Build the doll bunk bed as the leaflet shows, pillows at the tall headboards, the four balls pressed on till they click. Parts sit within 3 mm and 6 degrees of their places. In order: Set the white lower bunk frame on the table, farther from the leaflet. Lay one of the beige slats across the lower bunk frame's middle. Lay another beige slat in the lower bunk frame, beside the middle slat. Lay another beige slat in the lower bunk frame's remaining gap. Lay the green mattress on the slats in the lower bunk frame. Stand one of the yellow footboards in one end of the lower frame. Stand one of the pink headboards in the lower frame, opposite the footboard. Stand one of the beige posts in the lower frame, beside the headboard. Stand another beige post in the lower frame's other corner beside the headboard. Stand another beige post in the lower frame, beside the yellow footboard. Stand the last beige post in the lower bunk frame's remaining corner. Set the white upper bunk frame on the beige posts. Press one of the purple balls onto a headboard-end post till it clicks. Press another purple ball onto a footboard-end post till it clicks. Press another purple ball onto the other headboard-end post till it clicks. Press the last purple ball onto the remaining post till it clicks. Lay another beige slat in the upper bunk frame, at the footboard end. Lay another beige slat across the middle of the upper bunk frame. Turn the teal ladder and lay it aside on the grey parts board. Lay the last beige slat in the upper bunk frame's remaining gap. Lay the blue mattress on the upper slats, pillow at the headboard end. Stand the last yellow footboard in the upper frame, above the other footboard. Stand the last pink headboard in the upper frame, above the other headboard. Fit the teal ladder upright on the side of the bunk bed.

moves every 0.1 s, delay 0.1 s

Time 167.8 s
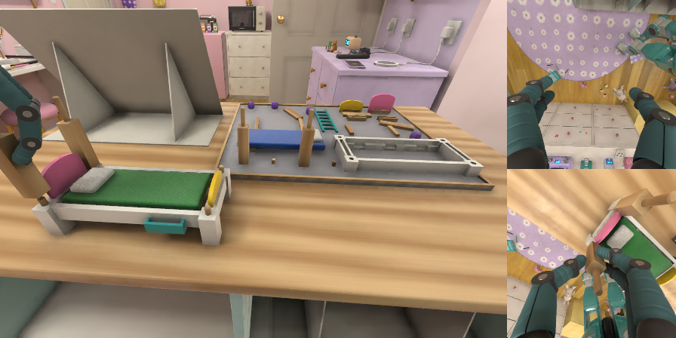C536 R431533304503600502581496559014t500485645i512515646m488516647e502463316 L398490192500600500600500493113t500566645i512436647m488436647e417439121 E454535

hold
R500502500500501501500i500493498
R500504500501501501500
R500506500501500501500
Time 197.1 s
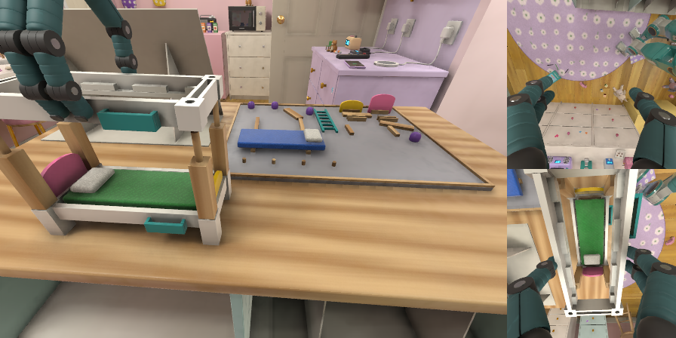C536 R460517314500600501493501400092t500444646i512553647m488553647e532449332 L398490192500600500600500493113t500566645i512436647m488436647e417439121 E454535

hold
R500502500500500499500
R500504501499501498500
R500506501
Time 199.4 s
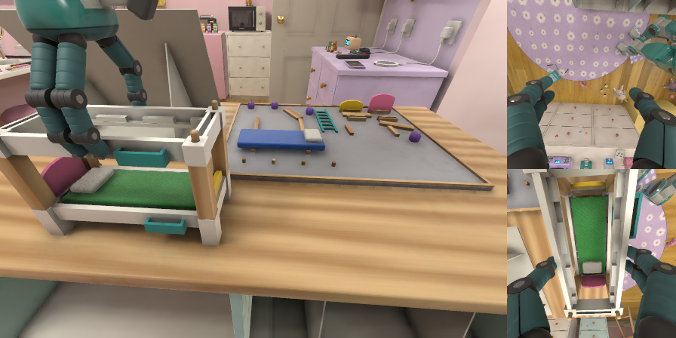C536 R460528314502600500493501400094t500443645i512554646m488554647e530455332 L398490192500600500600500493113t500566645i512436647m488436647e417439121 E454535

Rt500497500i500503500m500503500
Rt500497500i500504500m500504500
Rt500493500i500508500m500508500
Rt500495500m500506500
Rt500498500i500504500
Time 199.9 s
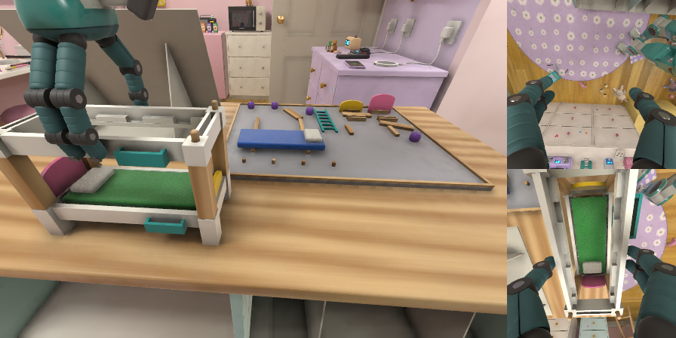C536 R460528314502600501493501400104t500438645i512559647m488559647e530455332 L398490192500600500600500493113t500566645i512436647m488436647e417439121 E454535

hold
Rm500501500
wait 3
R500494500
R500487500
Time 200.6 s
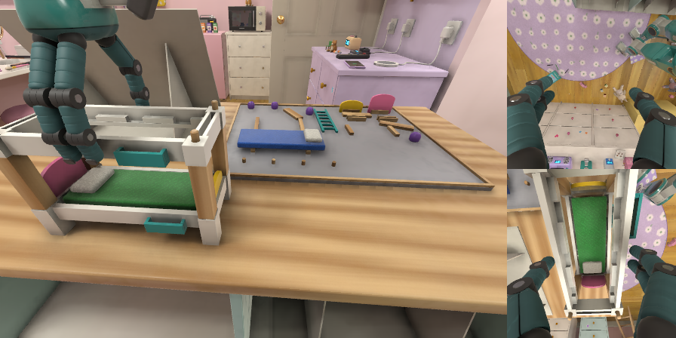C536 R460528314502600501493501400110t500436645i512563647m488563647e530455332 L398490192500600500600500493113t500566645i512436647m488436647e417439121 E454535

R500480500
R500479500
R500486500
hold
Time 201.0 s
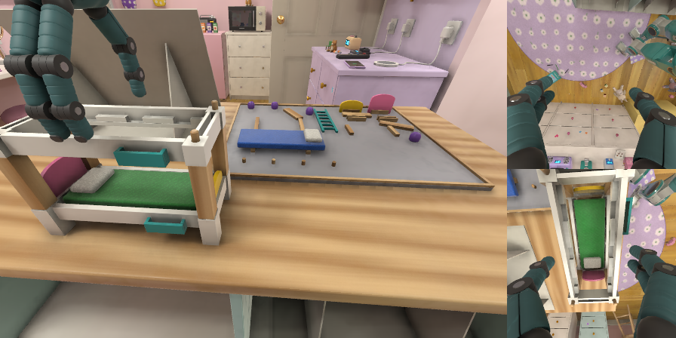C536 R460521314501600501493501400110t500436645i512563647m488563647e531451332 L398490192500600500600500493113t500566645i512436647m488436647e417439121 E454535

hold
hold
R508495503500499500500t500509500i500492500m500492500
R518490507500498500500t500512500i500488500m500488500
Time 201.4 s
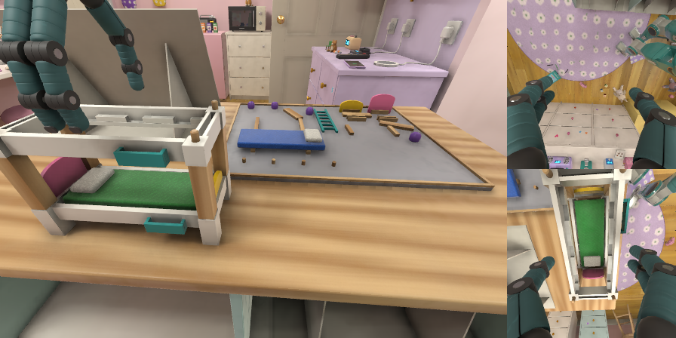C536 R460519314502600501493501400110t500436645i512563647m488563647e531451332 L398490192500600500600500493113t500566645i512436647m488436647e417439121 E454535

R533492513500496500500t500511500i500488500m500489500
R546497519500495500500t500507500i500488500m500489500
R553500522500494500500t500504500i500488500m500488500e555494507
R556500523499494500500t500504500i500488500m500488500e558493502
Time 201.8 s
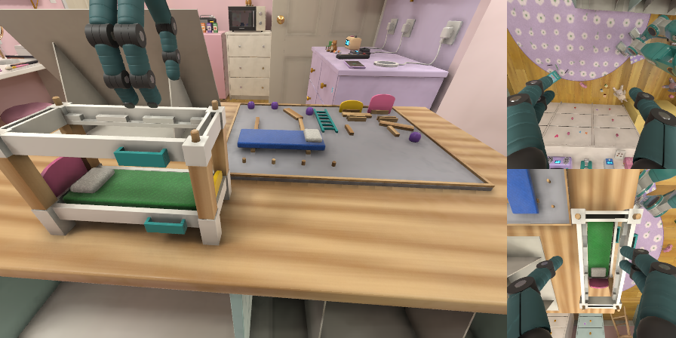C536 R476516320501600501499501400082t500449646i512547647m488548647e545448335 L398490192500600500600500493113t500566645i512436647m488436647e417439121 E454535

R556501522499494499500t500506500i500488500m500488500
R555499522500494500500t500508500i500488500m500488500
R555501522500494500500t500509500i500488500m500488500
R556501523500494500500t500509500i500488500m500488500
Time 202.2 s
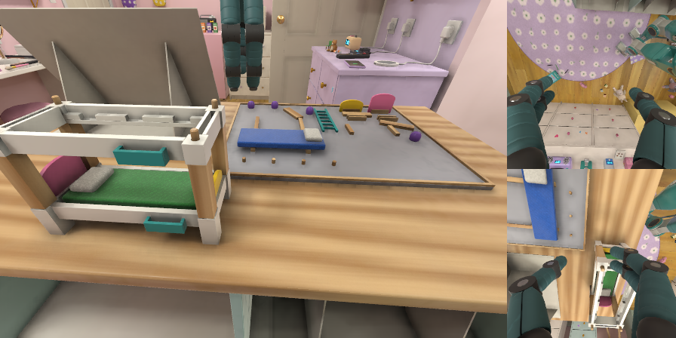C536 R501516330501600501508501400061t500456646i512533647m488534647e571446334 L398489192500600500600500493113t500566645i512436647m488436647e417438121 E454535

R556500523500494499500t500512500i500495500m500495500
R555500523500494499500t500512500i500495500m500494500
R554500523500494500500t500512500
R555500523500494500500t500502499i500496499m500496499
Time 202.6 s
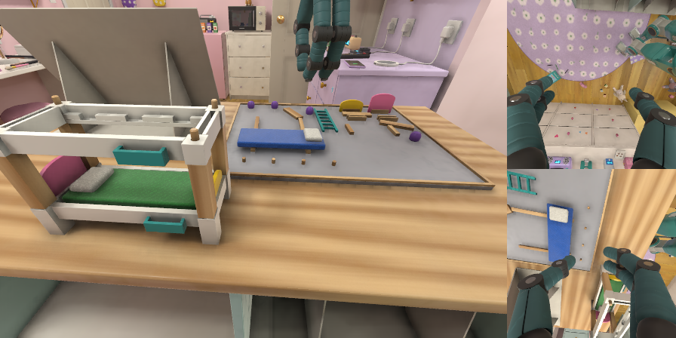C536 R525516340501600500517500402038t500469646i512524647m488525647e594444325 L398489192500600500600500493113t500566645i512436647m488436647e417438121 E454535

R555500523500494500500t500510497i500490497m500490497
R555501523500494500500t500503499i500498499m500498499
R555502524501494500500t500511497i500494498m500493498
R555504524501494500500t500499502i500505502m500504502
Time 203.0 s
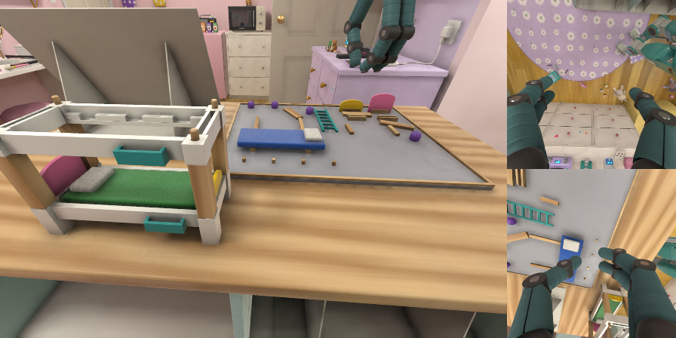C536 R549516350500600500526500403024t500477644i512518645m488518645e609441313 L398489192500600500600500493113t500566645i512436647m488436647e417438121 E454535

R555507523500494500500t500502500i500500501m500499500e517499480
R555511523500494500500t500496502i500505502m500505502
R553516523501493500500m500504501
R552522522501494499500
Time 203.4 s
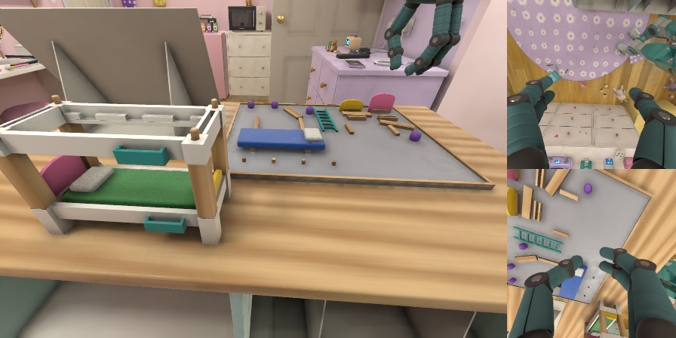C536 R573520360500600500534500406026t500478645i512521646m488520646e617440304 L398489192500600500600500493113t500566645i512436647m488436647e417438121 E454535

R547530520500495499500
R541537517500495500500
R531545514501496500500
R522549510501497500500
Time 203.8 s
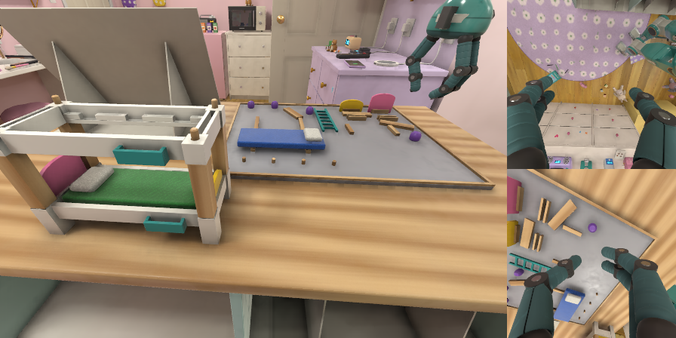C536 R593534367500600500542500409029t500476645i512522647m488522647e616440305 L398489192500600500600500493113t500566645i512436647m488436647e417438121 E454535

R512542505
R505531502501499499500
R501516501
R500505500
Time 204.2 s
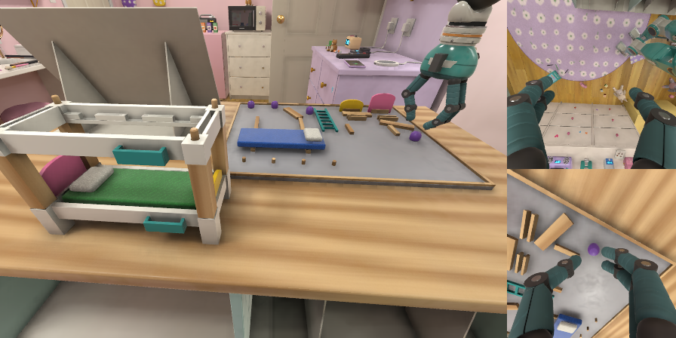C536 R598550369501600500545500410029t500476645i512522647m488523647e611444312 L398489192500600500600500493113t500566645i512436647m488436647e417438121 E454535

hold
hold
R500508499500500499500
R500515499499500498500
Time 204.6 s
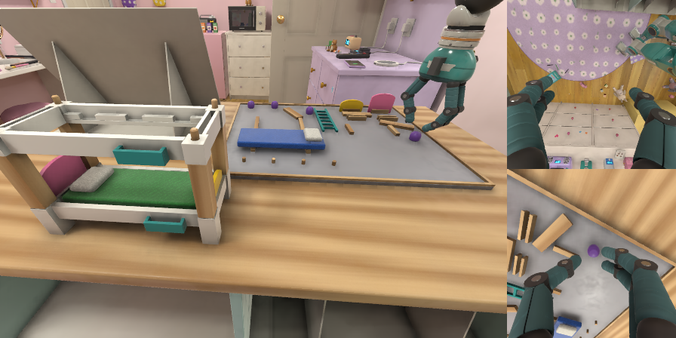C536 R598551369501600501544500410029t500476645i512522647m488523647e611445313 L398489192500600500600500493113t500566645i512436647m488436647e417438121 E454535

R500517499
R501514500500500499500
R501508500
hold
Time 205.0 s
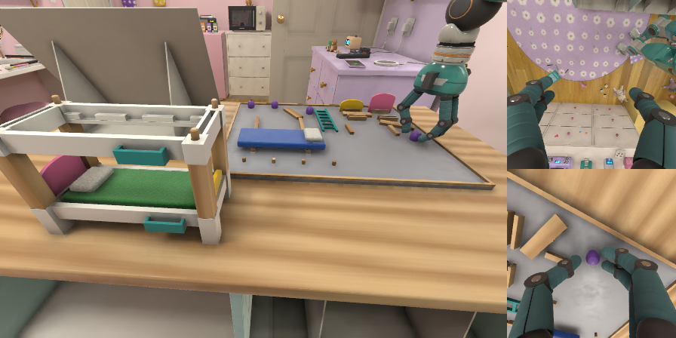C536 R598557369503600500544498410029t500476645i512522647m488523647e609447316 L398489192500600500600500493113t500566645i512436647m488436647e417438121 E454535

hold
Rt500504500i500495500m500495500
Rt500505500
Rt500505500i500494500m500494500
Rt500505500i500494500m500494500
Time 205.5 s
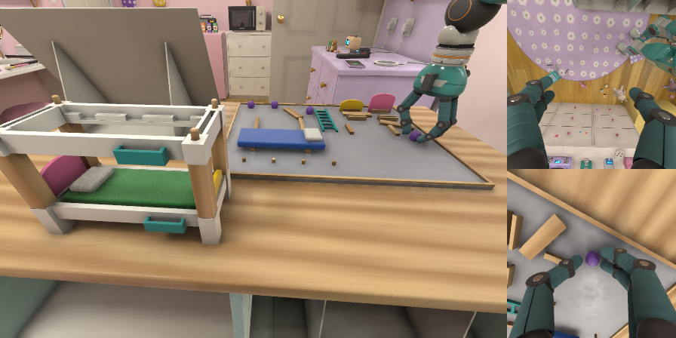C536 R598557369503600500545498410025t500478645i512520647m488520647e608447316 L398489192500600500600500493113t500566645i512436647m488436647e417438121 E454535

Rt500505500i500494500m500494500
Rt500505500i500494500m500494500
Rt500502499i500497499m500498499
Rt500507497i500494497m500494497
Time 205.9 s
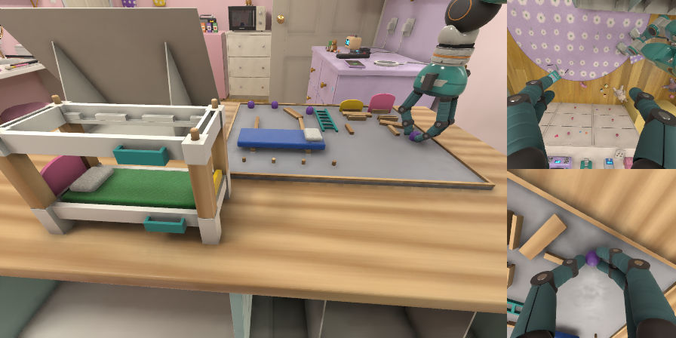C536 R598557369503600500545498410015t500483646i512515648m488515648e608447316 L398489192500600500600500493113t500566645i512436647m488436647e417438121 E454535

Rt500512495i500491496m500491496
Rt500513494i500491496m500491496
Rt500513495i500490496m500491497
hold
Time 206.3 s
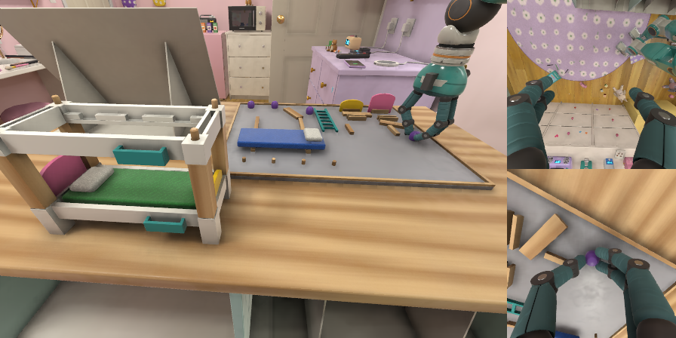C536 R598557369503600500545498410012t500484645i512513647m488513646e608447316 L398489192500600500600500493113t500566645i512436647m488436647e417438121 E454535

hold
R500487500
R498472499
R492455496
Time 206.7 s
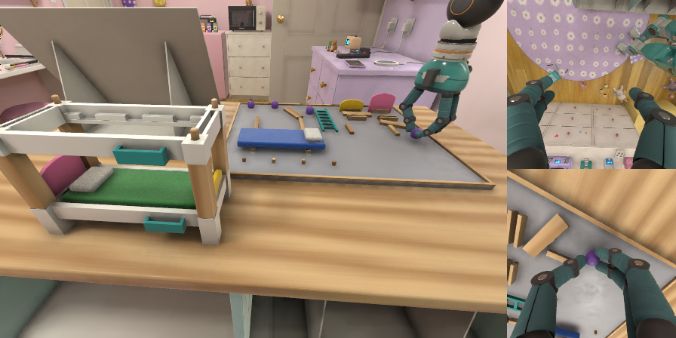C536 R598555369503600500545498411012t500485645i512513647m488513646e609446315 L398489192500600500600500493113t500566645i512436647m488436647e417438121 E454535

R485445493e519487475
R474443489
R465449485
R459460483
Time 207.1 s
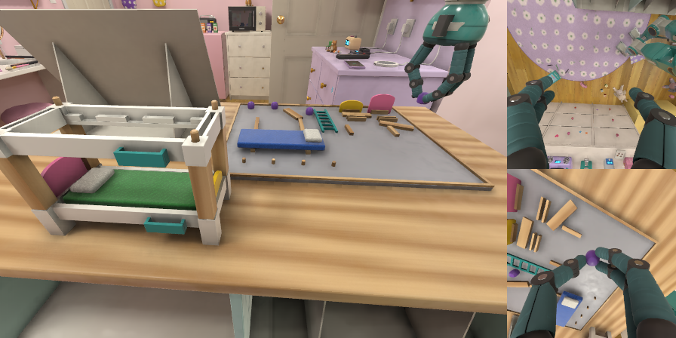C536 R589531366503600501544499410012t500485645i512513647m488513646e616441305 L398490192500600500600500493113t500566645i512436647m488436647e417439121 E454535

R459470484
R474484490
R491495496
hold
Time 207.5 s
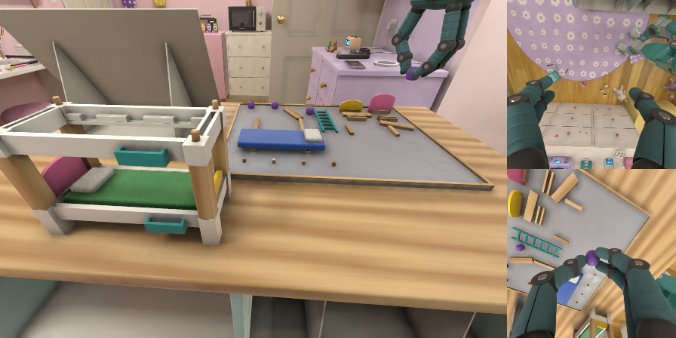C536 R576520360503600501544499410011t500485645i512513647m488513646e618440303 L398490192500600500600500493113t500566645i512436647m488436647e417439121 E454535

R500500500499499501500
hold
hold
R480494492
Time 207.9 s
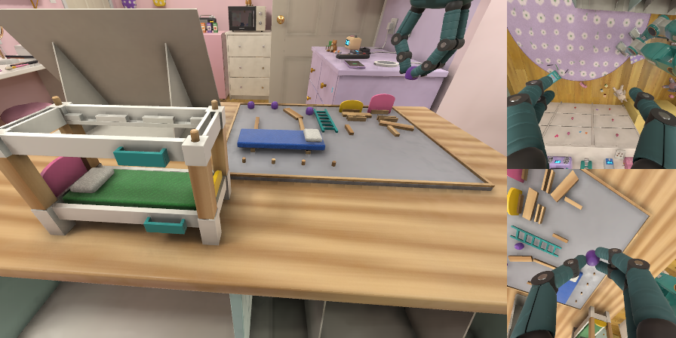C536 R576520360503600500545499411011t500485645i512513647m488513646e617440303 L398490192500600500600500493113t500566645i512436647m488436647e417439121 E454535

R459488484
R447486479
R444488478
R442491477
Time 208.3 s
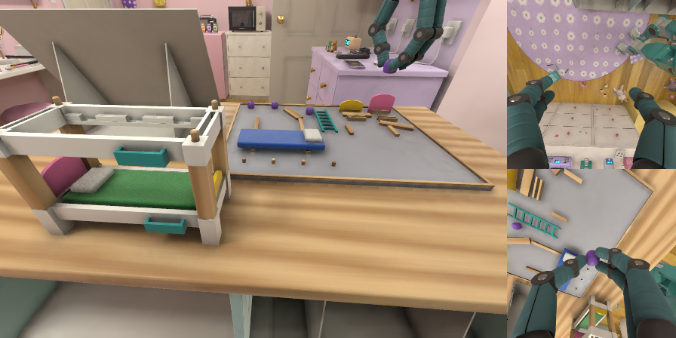C536 R558516354503600500545499411011t500485645i512513647m488513646e614440307 L398490192500600500600500493113t500566645i512436647m488436647e417439121 E454535

R441495476
R441497477
R440498477e461505530 Le500499500
R440499476e455503529
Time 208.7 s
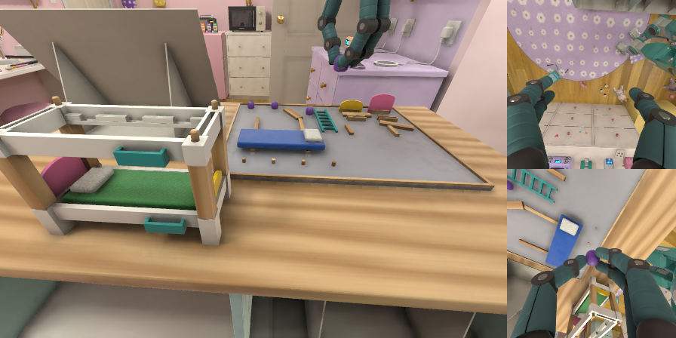C536 R535514345502600500545499410011t500485645i512513647m488513646e603443319 L398490192500600500600500493113t500566645i512436647m488436647e417439121 E454535

R441499477
R441500477
R441499477
R441500477
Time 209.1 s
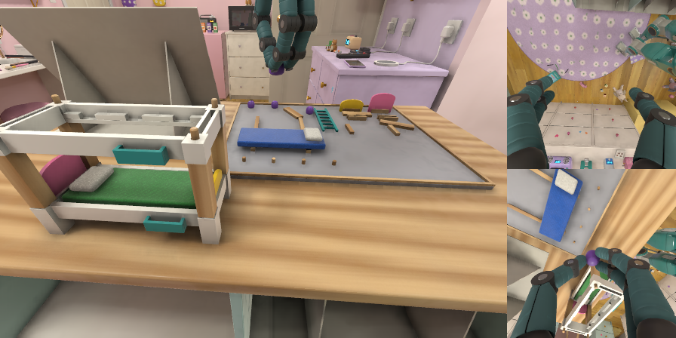C536 R506513334502600500545499410011t500485645i512513647m488513646e582444330 L398489192500600500600500493113t500566645i512436647m488436647e417438121 E454535

R440500476
R440500476e438502504
R441500477e439500498
R440500477
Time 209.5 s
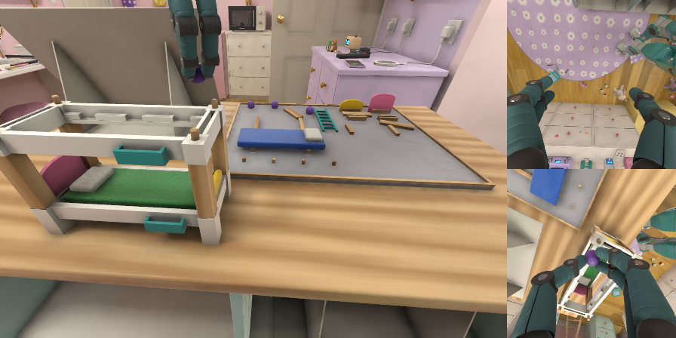C536 R480513324502600500545499410011t500485645i512513647m488513646e555446335 L398489192500600500600500493113t500566645i512436647m488436647e417438121 E454535

R440501477
R441499477501500501500
R441499477
R442500478
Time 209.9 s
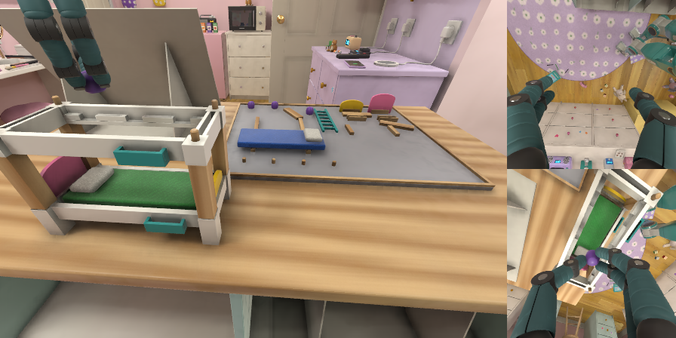C536 R454514314502600501545500410011t500485645i512513647m488513646e528448330 L398490192500600500600500493113t500566645i512436647m488436647e417439121 E454535

R445502479
R459508484
R476513490
R489510497
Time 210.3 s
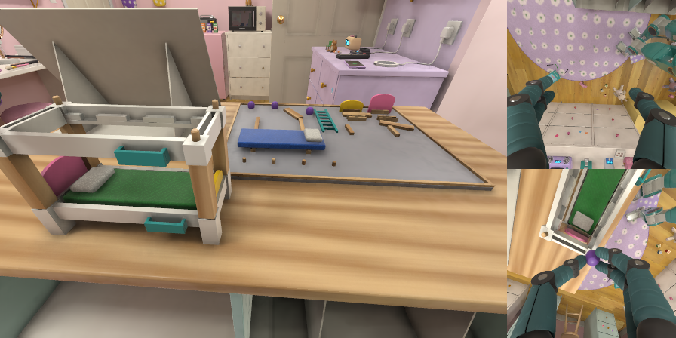C536 R433516306502600501544500410011t500485645i512513647m488513646e507451319 L398490192500600500600500493113t500566645i512436647m488436647e417439121 E454535

hold
hold
hold
R500501501498500503500
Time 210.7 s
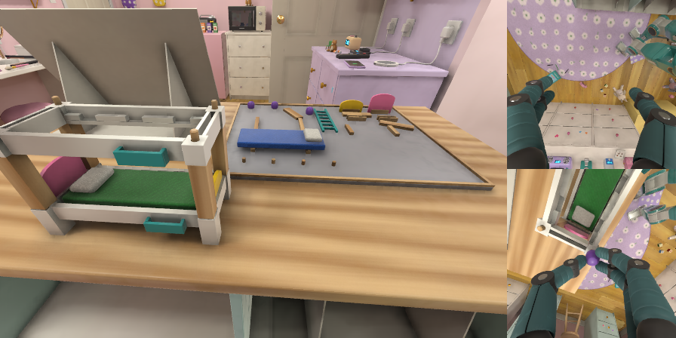C536 R432518305501600501544500410011t500485645i512513647m488513646e504452317 L398490192500600500600500493113t500566645i512436647m488436647e417439121 E454535

R500503502497500505500
R501505501
R500505500499500501500
R499506499
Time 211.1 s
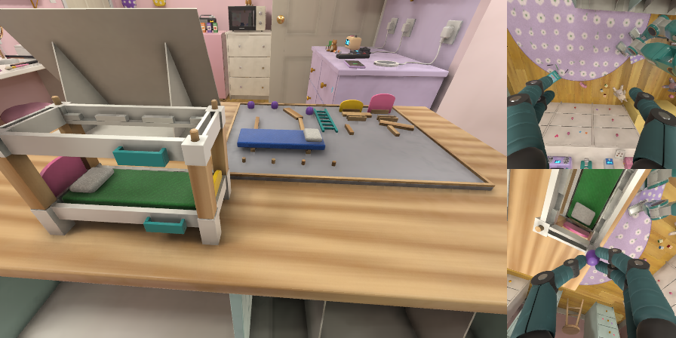C536 R432519306497600498544500410011t500485645i512513647m488513646e507454319 L398490192500600500600500493113t500566645i512436647m488436647e417439121 E454535

R500506500
R500506500
R500505501
hold
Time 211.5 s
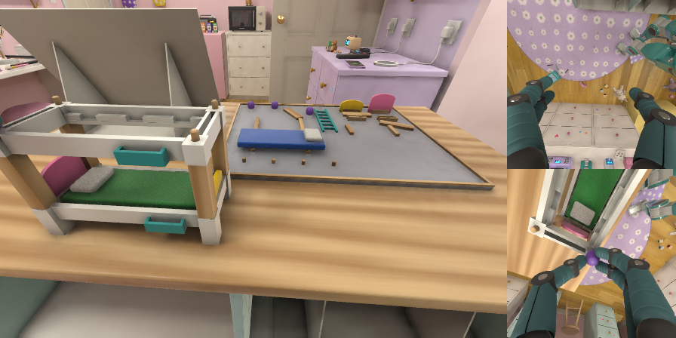C536 R432521306497600498545500410011t500485645i512513647m488513646e507455320 L398490192500600500600500493113t500566645i512436647m488436647e417439121 E454535

R500502500
R500502500
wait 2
R500499500
R500498500
R500497500
hold
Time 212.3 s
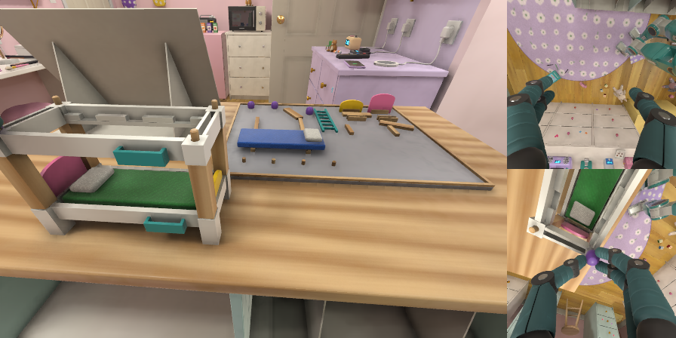C536 R432522306497600498545499410011t500485645i512513647m488513646e506455320 L398490192500600500600500493113t500566645i512436647m488436647e417439121 E454535

R500499500
hold
Rt500509496i500492497m500494498
R500501500t500503499i500497499m500498499
R500502500t500499500i500501500m500501500
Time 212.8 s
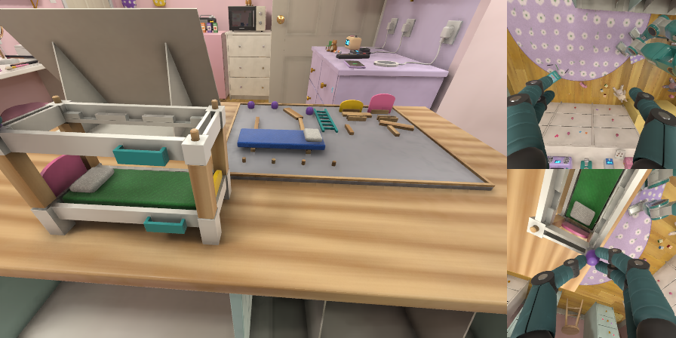C536 R432521306497600498545500410011t500485645i512513647m488513646e507455320 L398490192500600500600500493113t500566645i512436647m488436647e417439121 E454535

Rt500498500i500502500m500502500
Rt500497500i500503500m500503500
Rt500496500i500504500m500504500
Rt500495500i500506500m500507500
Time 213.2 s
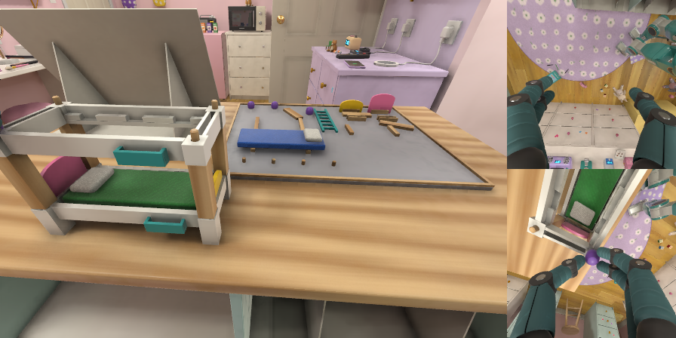C536 R431522306497600498545500410017t500482645i512516647m488515646e507455320 L398490192500600500600500493113t500566645i512436647m488436647e417439121 E454535

hold
R500499500
R500489500
R500476500
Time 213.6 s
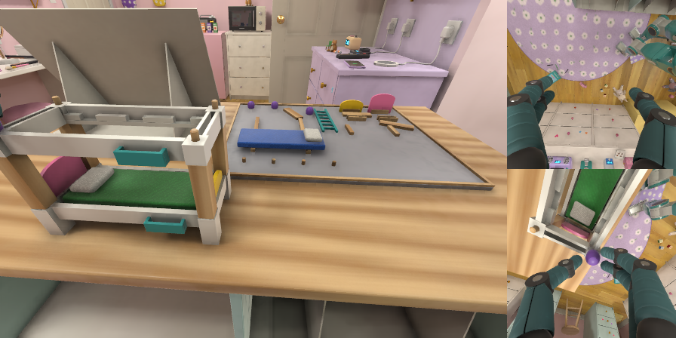C536 R432521306497600498545499410027t500478645i512521647m488521646e507455320 L398490192500600500600500493113t500566645i512436647m488436647e417439121 E454535

R500469500
R500470500
R501480500
hold
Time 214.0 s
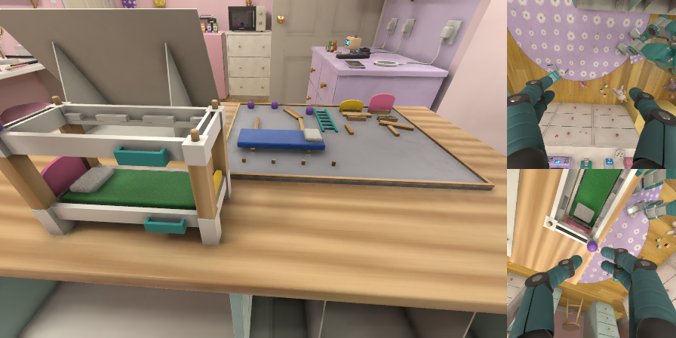C536 R431509306497600498545500410027t500478645i512522647m488522646e507449319 L398490192500600500600500493113t500566645i512436647m488436647e417439121 E454535

hold
hold
hold
B501500507
B502501521
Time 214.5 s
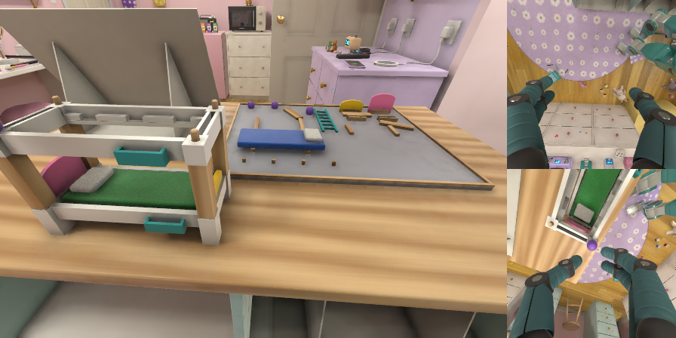C536 R432508306497600498544500410027t500478645i512522647m488522646e507448319 L398490192500600500600500493113t500566645i512436647m488436647e417439121 E454535

B504502539
B506503553
R499500499 B507504563
B507504566
